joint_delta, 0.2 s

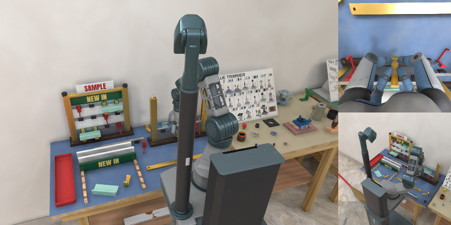R joints 37 -52 28 118 0 32 -33, 532 -14 101, 3 0 -100, 67 74 2, 21, tips 0 -20 156, 22 0 157, 0 20 156, -19 0 157. Torso joints 594. Base. Camera -700 415 1096, 80 -24 -55, -28 -96 2

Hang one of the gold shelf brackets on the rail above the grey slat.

R494505512488504505498485t500507497i484500493m500486493r515500492 B500500500
